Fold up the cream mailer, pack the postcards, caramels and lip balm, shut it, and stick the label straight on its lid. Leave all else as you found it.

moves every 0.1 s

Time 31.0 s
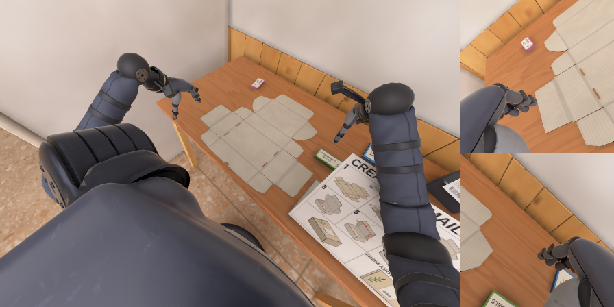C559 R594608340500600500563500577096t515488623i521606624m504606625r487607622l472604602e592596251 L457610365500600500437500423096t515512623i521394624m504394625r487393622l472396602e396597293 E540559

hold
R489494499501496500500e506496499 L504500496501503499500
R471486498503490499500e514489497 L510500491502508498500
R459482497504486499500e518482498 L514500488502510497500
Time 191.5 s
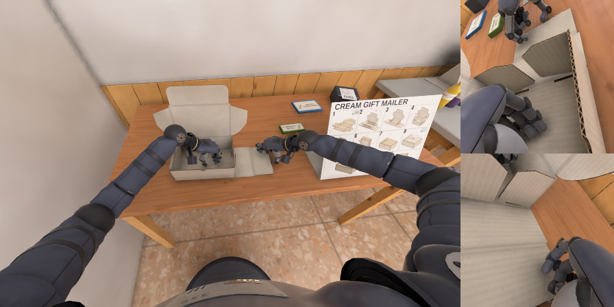C551 R538645365492599507425489566030t516516607i516578608m506544575r490540566l478540559e615580293 L478642354499600501411499454029t511481625i521437625m504437626r488437621l472435609e412607282 E493551

R497496502 Lt503488499
R497495503 Lt505486499
R498493504t500499500 Lt505483498
R497491504t499499500 Lt506481498m500501500
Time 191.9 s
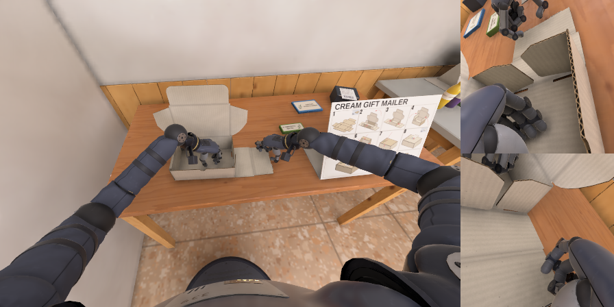C551 R537642365492599507425489566030t517516607i516578608m506544575r490540566l478540559e615579293 L479642354498600500411499454029t511480625i521437625m504437625r488437621l472435609e413607282 E493551

R495490503 Lt507480497i499501501
R494490502t499500500 L498524498t507478497
R493490503 Lt508476496
R491489503500499500500 Lt508474495i499502500
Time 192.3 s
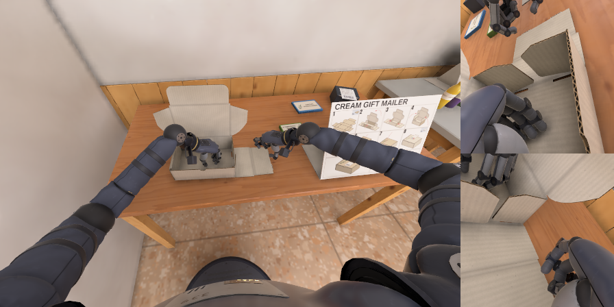C551 R535636364492599507425489566030t516516607i516578608m506544575r490540566l478540559e615577294 L478642354499600500411499454026t512478626i521436626m504438625r488437621l472435609e412607282 E493551

R488490502500496500500 Lt509473494
R487491502499492500500 L498525499t509472493i499503499
R486491501499488500500 Lt510472492i500504499
R484492500499484500500 L497525499t509474492
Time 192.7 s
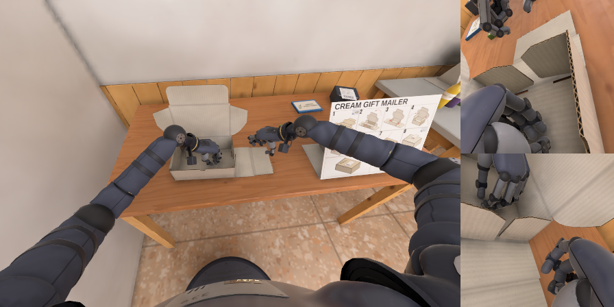C551 R528631363491599506417490554030t516516607i516578608m506544575r490540566l478540559e613576297 L479642354501600501411502455000t520454620i521440624m504440624r488437621l472435609e412607281 E493551

R482494498499482500500 L494523498t501498499
R480497497500481500500 L491522497t496513504m500496501
R482501497500481500500 Lt495515505i500498502m500496502
R486506498500482500500 Lt496512503i500498502m500496502
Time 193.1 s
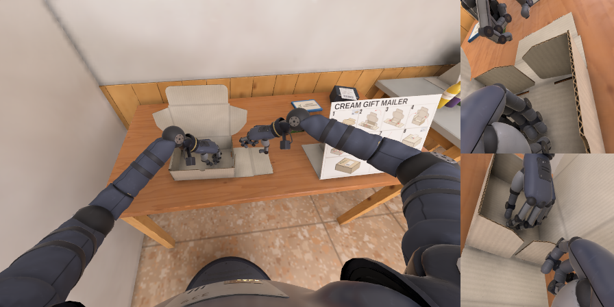C551 R521630360490599503405489528030t516516607i516578608m506544575r490540566l478540559e608577301 L479642354503600501411504454005t518460622i521440624m504439624r488437621l472435609e412608280 E493551

R490509499500485500500 Lt497510503i500498502m500496502
R494506500499492500500 Lt496511503i500497502
Lt496512503i500496502
Lt496514503m500496502
Lt496515502i500495501
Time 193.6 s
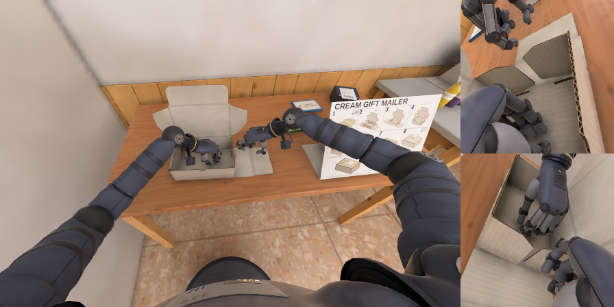C551 R519631359490599502402489518030t516516607i516578608m506544575r490540566l478540559e604579303 L479642354503600501411504454008t517462623i521440625m504438625r488437621l472435609e412608280 E493551

Lt495516502i500495501
Lt495517502
R500503504 Lt495516503i500494501
R500504504 Lt496516504i500494502
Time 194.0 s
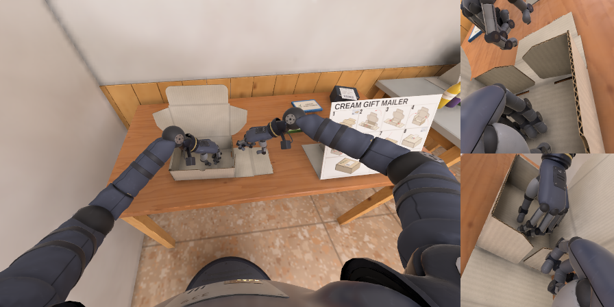C551 R519631360490599502402489518030t516516607i516578608m506544575r490540566l478540559e604579303 L479642354503600501411503454012t516465623i521440625m504437625r488437621l472435609e411608280 E493551

Lt496517504i500494502
R499502503 Li500494502
Lt496520503m499498501
R500502503 L494523498t495521503i500494501
R508502505500506500500 L496523499t495522503
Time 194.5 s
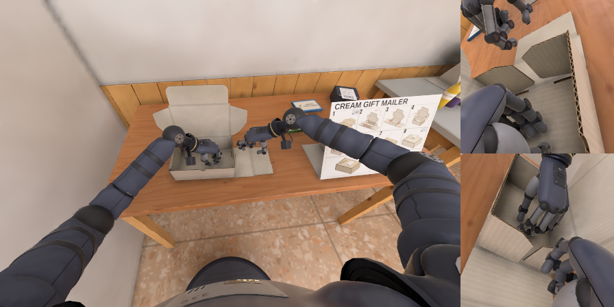C551 R519631360490599502402489518030t516516607i516578608m506544575r490540566l478540559e604579303 L479642354502600501411502454012t515464623i521439625m504437625r488437621l472435609e412607281 E493551

R518503507500514500500e516492489 L498523499t496523503i500493502
R523504508499517500500 L499523499
R524504509499517500500 Lt496523502m500499501
R524509508500518500500 Lt496521502
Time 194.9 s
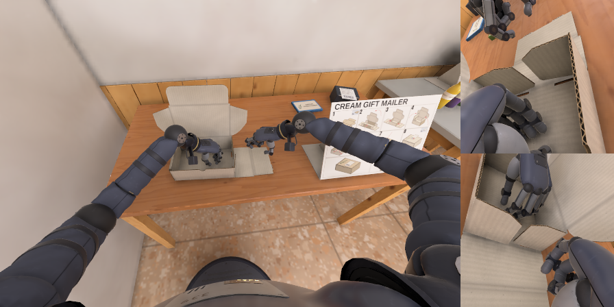C551 R529632362490599504409489540030t516516607i516578608m506544575r490540566l478540559e611577298 L480642354501600501411501454016t515468624i520439625m503437625r488437621l472435609e413607282 E493551

R524513508500518500500 Lt496521502i501492501
R522517508500517500500
R519521507499515499500 Lm501498501
R512524506499510499500
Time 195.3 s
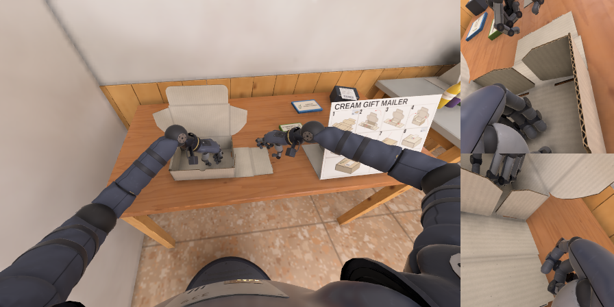C551 R539639365492599506423489562030t516516607i516578608m506544575r490540566l478540559e616577293 L480642354501600501411501454017t515469624i521437625m504438625r488437621l472435609e413607282 E493551

R505525504500505500500
R500520503500502500500 Lt497519503
R497514502
R494508502
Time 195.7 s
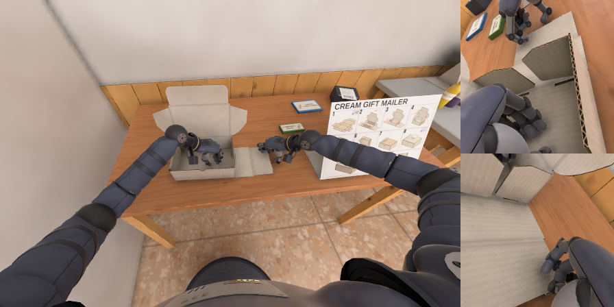C551 R540646365492599507426489566030t516516607i516578608m506544575r490540566l478540559e615580292 L480642354501600501411501454019t515469624i521435626m504437626r488437621l472435609e413607282 E493551

R491504502 L495524498i500497501
R492502503 Lt497518502i500499501
L495524498t498517502i500500501m499500500
Li500501501
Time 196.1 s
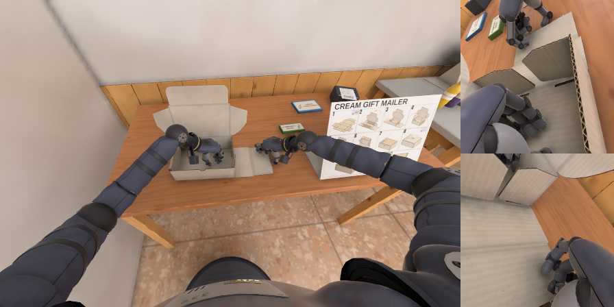C551 R538647365492599507426490566030t515516607i516578608m506544575r490540566l478540559e614581293 L480642355500600501411501454020t514470625i521434626m504436626r488437621l472435609e413607282 E493551

Rt501500500 Lt498515501i500501500m500501499
Lt499514502
R498503502
R496503502 Lt499512502i500501500
Lt499512501
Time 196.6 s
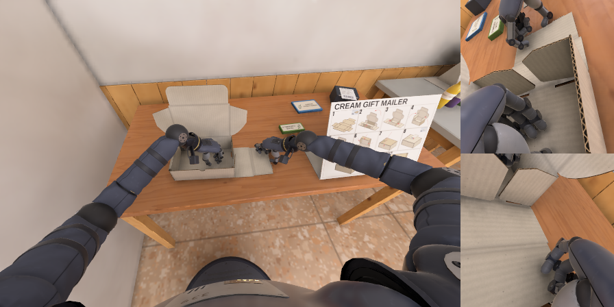C551 R537647365492599507426489566030t515516607i516578608m506544575r490540566l478540559e614581293 L480642355500600501411501454020t514471625i521435626m504437625r488437621l472435609e413607282 E493551

Lt499512501i500503499
Lt500511501
Lt500509502i500503499
L493524497t500513501i500499499m500496500r500496500l500496500
R496502503t502501500 L494525497t500514501i500498499m500495500r500495500l500495500
R495502504 Lt501516501i500496499
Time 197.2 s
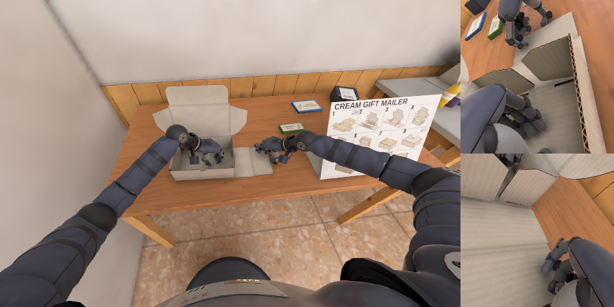C551 R537647365492599507425490566031t515515607i516578608m506544575r490540566l478540559e613581294 L480642355500600501411500454022t514471623i521436624m504434625r488433621l472431609e413607282 E493551

R495501504 L495525498t501516502i500496500
R495501504500499500500 L496525498t501516503i500496501
R495500503t502502499 Lt501504502i500498501m500499501
R495498503 L496525497t502489498i500504499m500503499
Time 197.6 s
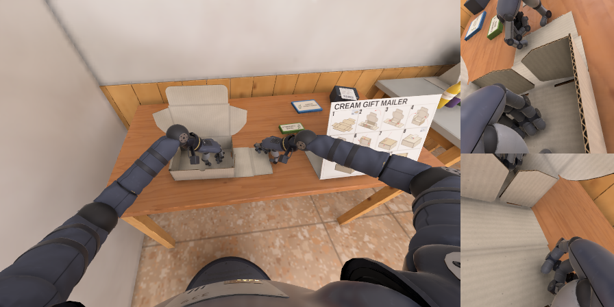C551 R537646365492599507425490565031t515515608i516578608m506544575r490540566l478540559e613581294 L480642355500600501411500454023t514472623i521435624m504434625r488432621l472430609e413607283 E493551

R495497504 L496525497t503477493i499510497m500506498
R494496504t503503498 Lt504475492i499512497
R494494504 L498524498t503478493i500511498
R494494504t504504498 L503523499t503485496i500503500
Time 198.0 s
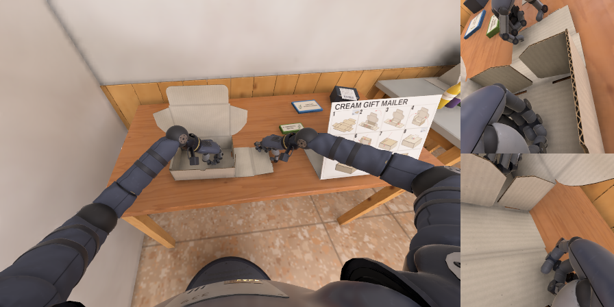C551 R537644365493600507425490565031t514515608i516578608m506544575r490540566l478540559e614580294 L480643355500600501411500454000t516456618i520448620m504443621r488434621l472430609e413607282 E493551

R494492503e500495503 Lt501500502i500494503m500495503
R492489502t504503498e500494504 Lt500505503i500491504m500493503
R489489503t504503498 Lt500508504i500489504m500492504
R488489503 Lt500510504
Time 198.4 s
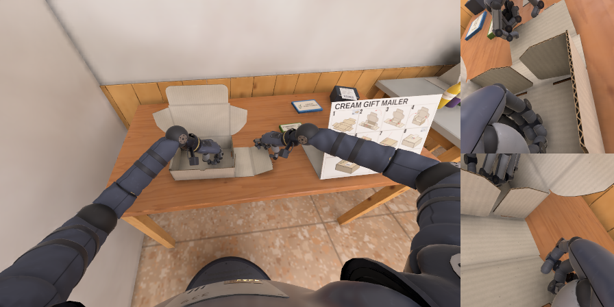C551 R535638365493599507425490565030t515516607i516578608m506544575r490540566l478540559e614577295 L480643355501600501411501454000t515457619i520446621m505441622r488432621l472430609e413608282 E493551

R486488503 Lt500512504i501489504
R484489502499499501500 L499521498t500512504i501489504m499492503
R481490501500494501500t504502499 L496521498t500513504i501488504
R480492500500490500500t504501499 L495521498
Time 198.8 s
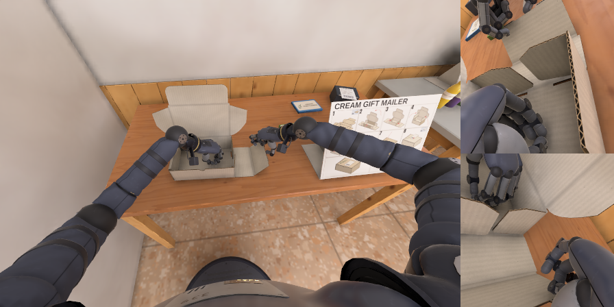C551 R530632365492599507421489560028t516518606i516578608m506544575r490540566l478540559e613576297 L480643355501600501411502454000t515458619i521446621m504440622r488432621l472430609e413608282 E493551

R479494499499486500500 L494521498t500513505
R480495498499482500500 L492520498t500514505
R481497497500481500500t502499500 L491520497
R483499497500482500500t500498500 L490520498i500489504
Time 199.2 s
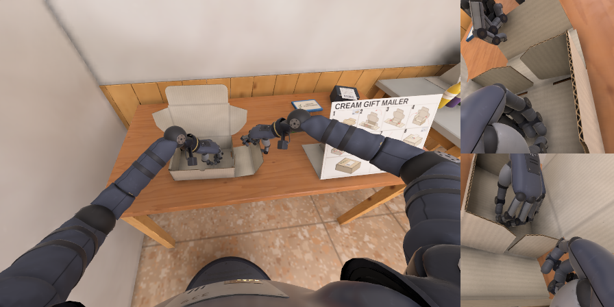C551 R522630362491599504408490538028t519518606i516578608m506544575r490540566l478540559e609576301 L479643354502600501411502455004t516458620i521443622m504437622r488432621l472430609e412608281 E493551

R486504497499482500500t499498500 L489520498
R487508498499482500500t499498500 L489520498m500496503
R491508499500488500500t499499500 L490520499
Rt499499500
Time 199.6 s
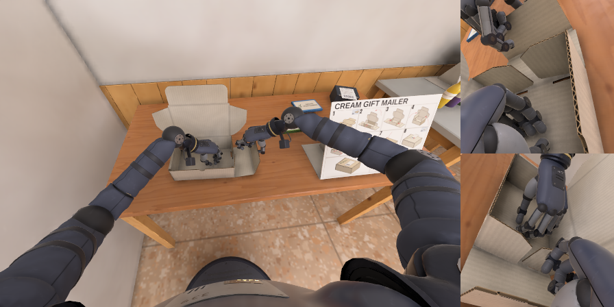C551 R518631360490599502402490517030t518516607i516578608m506544575r490540566l478540559e603579304 L478643354503600501411503455009t516461621i521440623m504434623r488432621l472430609e411608280 E493551

Rt499499499
R498502503499500500500t499500499
Rt499500499
Rt499500499
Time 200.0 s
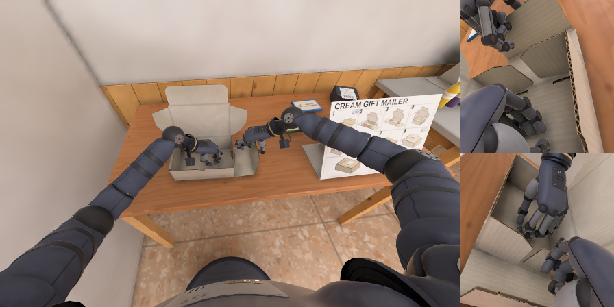C551 R518631360490599502402489517030t517516607i516578608m506544575r490540566l478540559e603579305 L478643354503600501411503455009t516461621i521440623m504434623r488432621l472430609e411608280 E493551

Ri500497500
R500505501499494497500t499500500i500495500 L493522499
R501507500499487495500 L494523499
R501506501499489496500i501495500 L494523500
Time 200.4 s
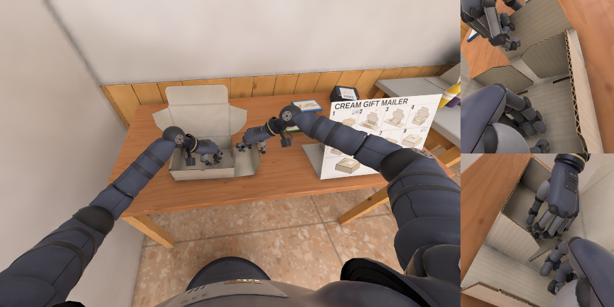C551 R519632359494600500400494505028t516515607i516573608m506544575r490540566l478540559e601579306 L479643354503600501411503455009t516461621i521440623m504434623r488432621l472430609e412608281 E493551

R502504502i501495500
R503503503i501495500 L494523499
R503503503i500495500
R502503503500500499500i500495500 L494523499
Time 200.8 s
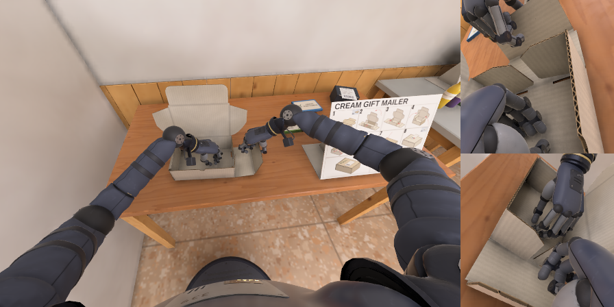C551 R520633359494600500400494504025t516515607i517567608m506544575r490540566l478540559e601579306 L479643354502600501411503455009t516462621i521440623m504435623r488432621l472430609e412608281 E493551

R502502503i500495500
R502502503i500495500
R502502503i501495500e503496499
R502503502i501495500
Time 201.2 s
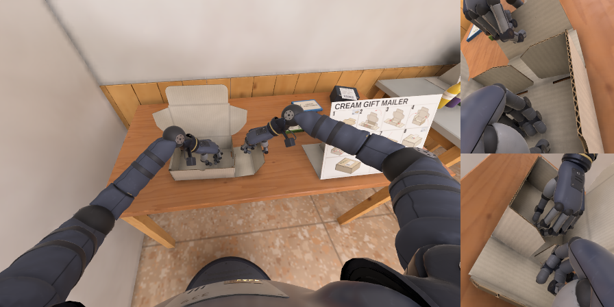C551 R522633359495600501400495504022t515515607i518561608m506544575r490540566l478540559e602578306 L479643354502600501411503455009t516462621i521440623m504435623r488432621l472430609e412608281 E493551

R502502503i501495500
R502502503i500495500
R502502503i500495500
R503502503i500495500
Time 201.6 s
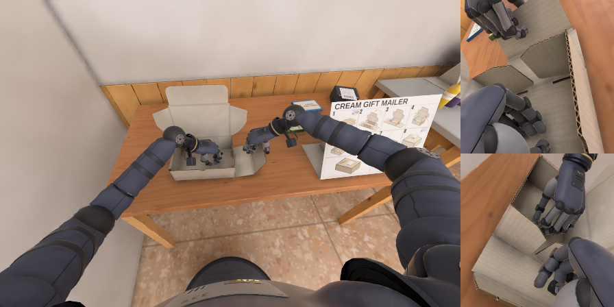C551 R523633359495600501400495504020t515515607i519556608m506544575r490540566l478540559e603578305 L479643354502600501411503455009t516462621i521440623m504435623r488432621l472430609e412608281 E493551

R503502503i501495500
Rt501505499i501496497m500500499r500500499
R500502503t501514497i502491492m500500497r500500497l500500498
R500502503t502522494i503485487
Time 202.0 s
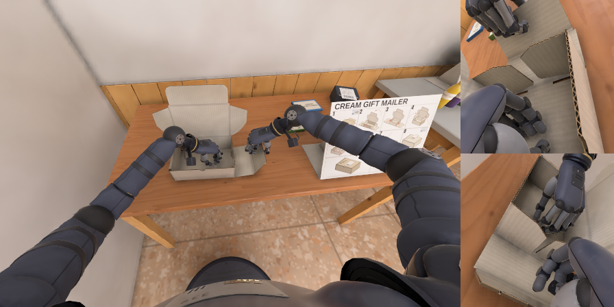C551 R524633359495600501400495504008t516523606i521548603m506544573r490540564l478540558e604578305 L479643354502600501411503455009t516462621i521440623m504435623r488432621l472430609e412608281 E493551

Rt502522493i503485488m500500497r500500497l501500497
R498500502t502516494i502489494m500500497r500500497l501501498
R497496501t503522490i503485492m500500497l501501498
R496492500499500499500t503522488i503484490m500500497r500500497l500501498
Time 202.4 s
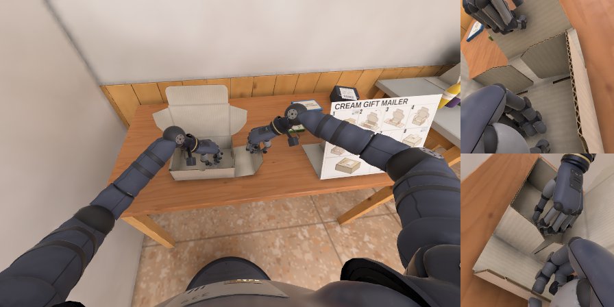C551 R524631359495600500400495504000t516531608i520545604m506544569r490540561l479540555e604578305 L479643354502600501411503455009t516462621i521440623m504435623r488432621l472430609e412608281 E493551

R496489501t503521485i504482486m500500497l500500498
R495488501500500498500i505481483m500500497r500501497l500500498
R494487501
R492485501499500498500i505481483m500500497r500501498l500501498
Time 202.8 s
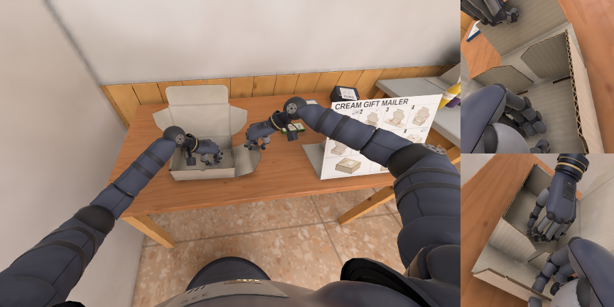C551 R521625359497600501400497504000t516532609i520546605m506544566r490541558l478541553e603575306 L479643354502600501411503455009t516462621i521440623m504435623r488432621l472430609e412608281 E493551

R489484501
R486484501500500498500
R484483501500501498500i505481482m500501498r500501499l500501499
R482484501500501498500 L494523499
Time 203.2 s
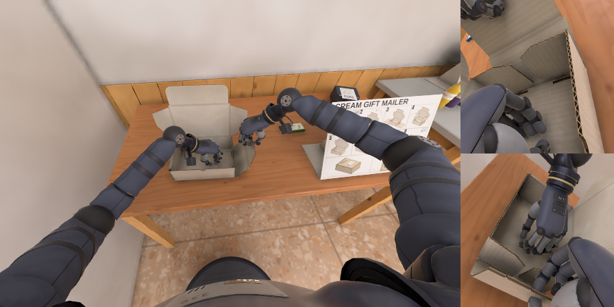C551 R515618358499600500400499504000t516533609i520546606m506545563r490541557l478542551e600573309 L479643354502600501411503455009t516462621i521440623m504435623r488432621l472430609e412608281 E493551

R480485501500500498500e489489511
R478487501500500498500i505481481r499501499
R476488501500500498500i505480479
R476490501500500498500
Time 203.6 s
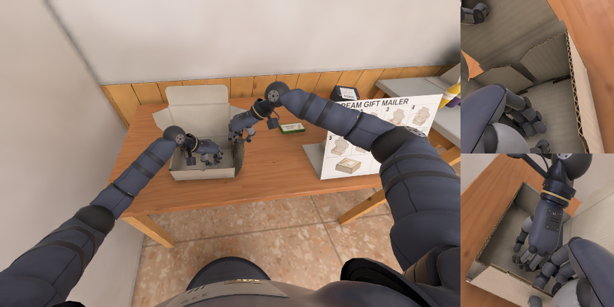C551 R506614357502600500400502503000t516533609i520546607m506545562r490542556l478542551e594570314 L479643354502600501411502455010t517462621i521441623m504435623r488432621l472430609e412608280 E493551

R477492501
R485494501500501499500
R493491502
R497492502500500500500
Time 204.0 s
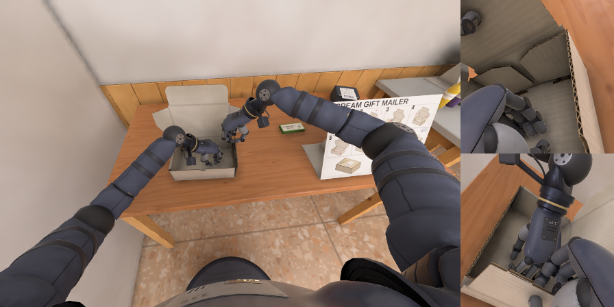C551 R501614357503600499400503504000t516533609i520546607m506545562r490542556l478542551e589569316 L479643354502600501411502455010t517462621i521441623m504435623r488432621l472430609e412608280 E493551

Rt504520483i505481481r500501500
R498496502t504520487i504483485
R498497502t502509495i502492494
R498498502t500499500i500501500r500499500
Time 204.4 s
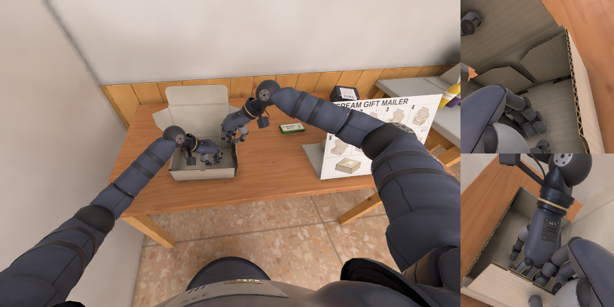C551 R501614357503600500400503504000t516533609i520547607m506545562r490543556l478542551e589570317 L479643354502600501411502455010t517462621i521440623m504435623r488432621l472430609e412608281 E493551

R498497502t500498499
R498496502t500497499i500503500
R499495503t501496499i500503500
R500491504t500492499i498515501m500499504r500499503l501498502
